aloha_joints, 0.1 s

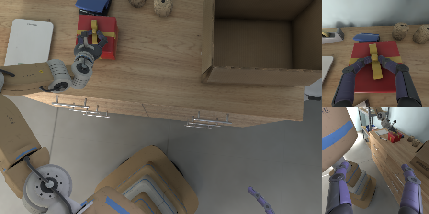R joints 81 45 -69 106 -55 41 152, 321 -67 1150, -31 83 -46, 94 32 -4, 126, tips 0 -74 146, 0 74 147. L joints 57 93 -105 109 3 -54 -150, 340 670 935, 54 61 -58, 74 -67 -2, 12, tips 0 13 146, 0 -15 146. Torso joints 567. Camera 285 210 1877, 8 10 -99, 78 -62 0
[0.997, 1.620, -1.825, 1.901, 0.044, -0.945, -2.620, 0.09, 0.000, 0.013, 0.146, 0.000, -0.015, 0.146, 1.418, 0.777, -1.212, 1.858, -0.964, 0.710, 2.657, 1.00, 0.000, -0.074, 0.146, 0.000, 0.074, 0.147, 0.567]

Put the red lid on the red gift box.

[0.997, 1.620, -1.825, 1.902, 0.044, -0.945, -2.620, 0.13, 0.000, 0.016, 0.146, 0.000, -0.019, 0.146, 1.418, 0.777, -1.212, 1.858, -0.964, 0.710, 2.657, 1.00, 0.000, -0.074, 0.146, 0.000, 0.074, 0.147, 0.567]
